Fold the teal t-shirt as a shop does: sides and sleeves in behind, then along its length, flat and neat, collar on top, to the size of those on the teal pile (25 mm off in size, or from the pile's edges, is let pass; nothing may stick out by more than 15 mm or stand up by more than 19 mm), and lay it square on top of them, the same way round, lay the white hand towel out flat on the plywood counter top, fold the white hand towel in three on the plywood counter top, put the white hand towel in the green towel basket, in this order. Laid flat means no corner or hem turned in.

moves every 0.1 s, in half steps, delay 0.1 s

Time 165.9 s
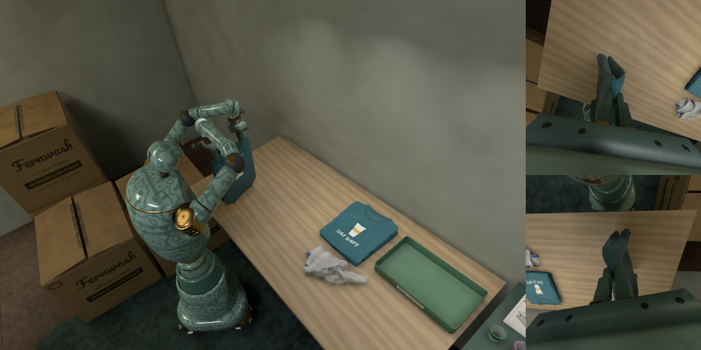C542 R404763569509599496424510564007e437726512 L433763606509600496576490436007e361728626

R543492470494478494500e521482466 L514492491496476493500
R545492469494476494500e518474463 L514492491495476491500
R546490471496476493500e517478466 L512492492495476491500
R546492473495476491500e515480466 L510492493493474492500
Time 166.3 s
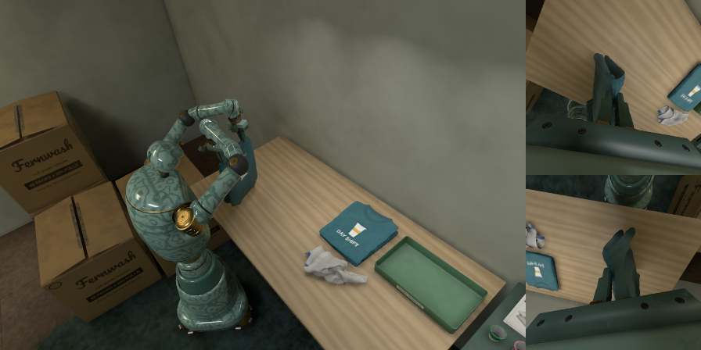C542 R414762562515599495414516549007e442722505 L436761604516599494586483451007e360727626

R547492475493474492500e513480467 L510492491495474491500
R547492475493474492500e513486469 L509492489496474493500
R545490478495474491500e513488469 L509490489496474493500
R546492479495474491500e512490471 L509490489495472491500
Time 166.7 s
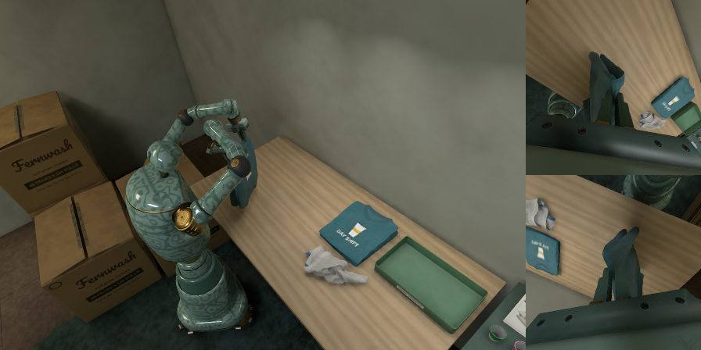C542 R425760557523597494407523530007e445719497 L438760602523597494593477470007e359726626

R545490484497472490500e513492469 L507490489496472489500
R546490486500472487500e515496468 L505492488500472487500
R544492486502472485500e517502467 L503492489502472487500
R544492486502472487500e520510469 L503492489502472487500
